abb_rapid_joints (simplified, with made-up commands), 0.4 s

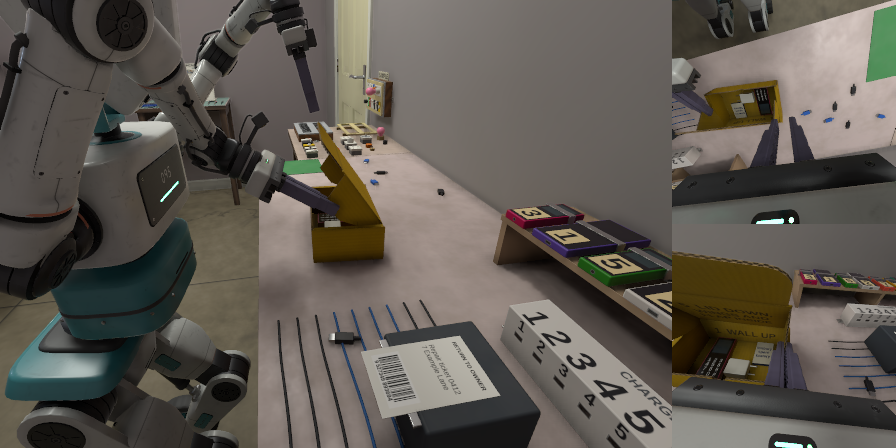R joints 150 2 -117 127 -106 70 130, 454 -12 121, 86 -2 -52, -4 -100 -2, 2. L joints 147 41 -104 86 122 -106 46, 434 235 280, 24 -1 -97, 0 100 -1, 20. Torso joints 247. Camera 405 -637 405, 8 89 -46, 100 -10 -1
T_ROB_R: MoveAbsJ [149.6,2.5,-116.8,127.4,-105.6,69.7,129.6], v10, fine, tool0;
T_ROB_R: g_MoveTo 2.2;
T_ROB_L: MoveAbsJ [146.7,40.6,-104.5,85.6,121.7,-106.2,45.9], v10, fine, tool0;
T_ROB_L: g_MoveTo 20.2;
Set_torso [247.3];

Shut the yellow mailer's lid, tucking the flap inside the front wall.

T_ROB_R: MoveAbsJ [149.6,2.5,-116.8,127.5,-105.8,69.6,129.9], v10, fine, tool0;
T_ROB_R: g_MoveTo 0.2;
T_ROB_L: MoveAbsJ [141.3,22.9,-104.3,67.4,130.5,-112.4,47.1], v300, fine, tool0;
